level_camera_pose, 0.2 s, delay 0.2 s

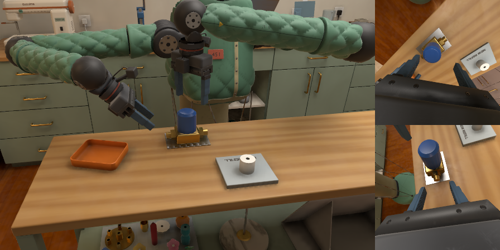R -114 398 775, 69 72 10, 14 0 -99, 58. L 9 327 787, 0 100 0, 73 0 -69, 85. Base. Camera 478, 0 47 88, 100 1 0
R471600444569572510514500401058 L502582447500600500573500431085 B500500500

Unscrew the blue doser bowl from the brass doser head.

R474602445570571511516501401058 L498585448500600500563500422085
